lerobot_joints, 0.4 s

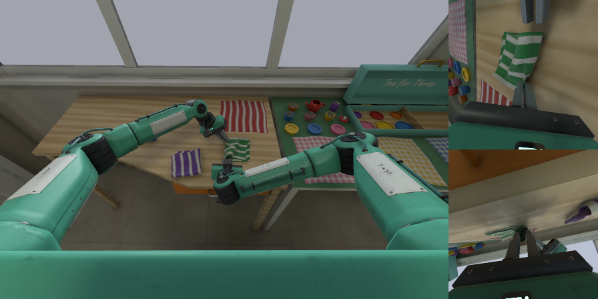R joints 65 18 -111 109 0 -91 -66, 549 -12 774, 85 -1 -52, 5 100 6, 15. L joints 63 19 -78 66 95 -60 -144, 677 -8 768, -4 -57 -82, 0 82 -57, 4. Torso joints 611. Base. Head 0 52. Camera 131 0 1395, 61 0 -79, 0 -100 0
{"right_j1.pos": 65.3, "right_j2.pos": 18.1, "right_j3.pos": -111.3, "right_j4.pos": 109.4, "right_j5.pos": -0.3, "right_j6.pos": -90.8, "right_j7.pos": -65.5, "right_grip.pos": 13, "left_j1.pos": 63.1, "left_j2.pos": 18.9, "left_j3.pos": -78.1, "left_j4.pos": 66.0, "left_j5.pos": 94.8, "left_j6.pos": -60.4, "left_j7.pos": -144.4, "left_grip.pos": 3, "t1.pos": 611.4, "forward.pos": 0.0, "left.pos": 0.0, "turn_left.pos": 0.0, "pan.pos": -0.1, "tilt.pos": 52.0}

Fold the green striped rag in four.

{"right_j1.pos": 65.9, "right_j2.pos": 18.4, "right_j3.pos": -110.4, "right_j4.pos": 110.2, "right_j5.pos": 1.9, "right_j6.pos": -90.6, "right_j7.pos": -66.5, "right_grip.pos": 13, "left_j1.pos": 62.9, "left_j2.pos": 19.1, "left_j3.pos": -77.9, "left_j4.pos": 66.3, "left_j5.pos": 94.8, "left_j6.pos": -60.0, "left_j7.pos": -144.7, "left_grip.pos": 17, "t1.pos": 611.5, "forward.pos": 0.0, "left.pos": 0.0, "turn_left.pos": 0.0, "pan.pos": -0.1, "tilt.pos": 52.0}
